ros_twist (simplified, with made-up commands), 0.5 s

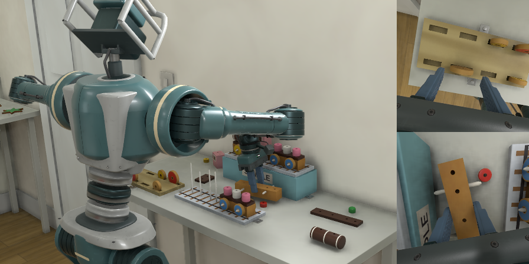R 476 -125 41, 2 -17 -98, -100 -10 0, 37. L 322 335 90, 26 -4 -96, -10 -99 1, 64. Base. Camera -914 -1175 762, 70 66 -29, 67 -74 -6

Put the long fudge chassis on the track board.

right_twist: {linear: {x: -0.100, y: 0.116, z: 0.131}, angular: {x: 0.00, y: 0.00, z: -0.17}}
right_gripper: {position: 0.036}
left_twist: {linear: {x: 0.000, y: 0.000, z: 0.000}, angular: {x: 0.00, y: 0.00, z: 0.00}}
left_gripper: {position: 0.064}
cmd_vel: {linear: {x: 0.000, y: 0.000}, angular: {z: 0.000}}
